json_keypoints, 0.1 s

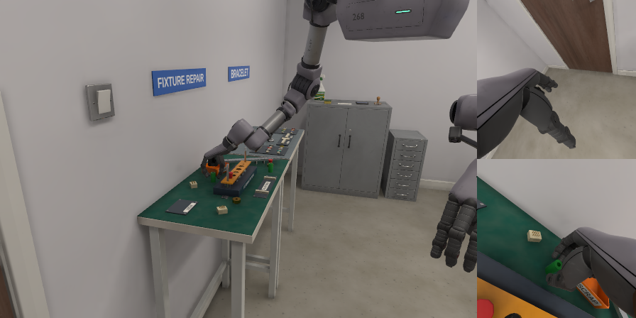R 272 -522 32, 3 -5 -100, 57 -82 6, 33, tips 15 23 124, 23 70 125, 5 71 125, -11 40 66, -27 38 59. L 381 348 206, 0 0 -100, -100 0 0, 96, tips 15 12 123, 26 -105 124, 5 -106 125, -16 -106 122, -40 -102 103. Base. Camera 924 469 476, -59 -75 -30, -79 62 1
{"right": {"points": [267.6, -516.7, 151.8, 256.6, -500.8, 30.5, 286.5, -543.9, 33.5], "thumb": [14.8, 22.9, 124.0], "index": [22.6, 70.3, 125.0], "middle": [5.0, 70.6, 125.3], "ring": [-11.3, 40.0, 65.9], "little": [-27.1, 37.7, 59.2]}, "left": {"points": [381.3, 347.7, 325.8, 323.3, 347.8, 205.8, 439.3, 347.8, 205.8], "thumb": [15.0, 12.0, 123.1], "index": [25.9, -105.4, 124.4], "middle": [5.0, -106.2, 125.3], "ring": [-16.1, -106.3, 121.7], "little": [-39.7, -102.0, 103.2]}, "base": [0.0, 0.0, 0.000]}

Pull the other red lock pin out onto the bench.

{"right": {"points": [267.6, -516.7, 153.8, 256.5, -500.8, 32.4, 286.5, -543.9, 35.5], "thumb": [14.8, 22.2, 123.9], "index": [22.7, 69.8, 125.0], "middle": [5.0, 70.5, 125.3], "ring": [-11.4, 40.0, 66.0], "little": [-27.3, 37.5, 58.8]}, "base": [-0.2, -0.1, 0.000]}
